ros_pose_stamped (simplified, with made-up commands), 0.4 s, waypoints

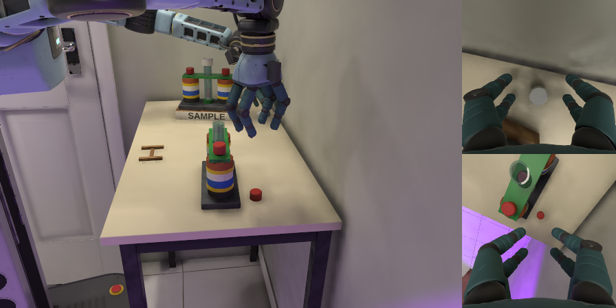R 463 -297 175, 3 1 -100, 96 27 3, 38, tips 19 -28 132, 19 27 131, -19 27 131, -19 -27 131. L 694 149 47, 43 -2 -90, -3 -100 0, 80, tips 19 48 131, 19 -49 131, -19 -48 131, -19 49 131. Base. Camera 201 -882 424, 30 85 -44, 94 -34 0
right_pose: {position: {x: 0.4629, y: -0.2974, z: 0.1750}, orientation: {x: 0.604, y: 0.797, z: 0.010, w: 0.009}}
right_gripper: {position: 0.0383}
right_thumb: {thumb_x: 0.0191, thumb_y: -0.0276, thumb_z: 0.1316}
right_index: {index_x: 0.0186, index_y: 0.0269, index_z: 0.1308}
right_middle: {middle_x: -0.0186, middle_y: 0.0266, middle_z: 0.1309}
right_ring: {ring_x: -0.0186, ring_y: -0.0267, ring_z: 0.1310}
left_pose: {position: {x: 0.6936, y: 0.1494, z: 0.0469}, orientation: {x: 0.976, y: -0.016, z: 0.218, w: 0.004}}
left_gripper: {position: 0.0804}
left_thumb: {thumb_x: 0.0186, thumb_y: 0.0480, thumb_z: 0.1307}
left_index: {index_x: 0.0186, index_y: -0.0486, index_z: 0.1309}
left_middle: {middle_x: -0.0186, middle_y: -0.0480, middle_z: 0.1312}
left_ring: {ring_x: -0.0186, ring_y: 0.0485, ring_z: 0.1309}
base: {forward: 0.0000, left: 0.0000, turn_left: 0.000}

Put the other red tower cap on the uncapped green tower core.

right_pose: {position: {x: 0.4768, y: -0.3046, z: 0.0537}, orientation: {x: 0.569, y: 0.822, z: 0.006, w: -0.005}}
right_index: {index_x: 0.0186, index_y: 0.0270, index_z: 0.1306}
right_middle: {middle_x: -0.0186, middle_y: 0.0267, middle_z: 0.1309}
right_ring: {ring_x: -0.0186, ring_y: -0.0268, ring_z: 0.1311}
left_pose: {position: {x: 0.6941, y: 0.1493, z: 0.0462}, orientation: {x: 0.976, y: -0.016, z: 0.218, w: 0.005}}
left_gripper: {position: 0.0800}
left_thumb: {thumb_x: 0.0185, thumb_y: 0.0479, thumb_z: 0.1308}
left_index: {index_x: 0.0186, index_y: -0.0490, index_z: 0.1311}
left_middle: {middle_x: -0.0186, middle_y: -0.0476, middle_z: 0.1313}
base: {forward: 0.0001, left: 0.0000, turn_left: 0.000}
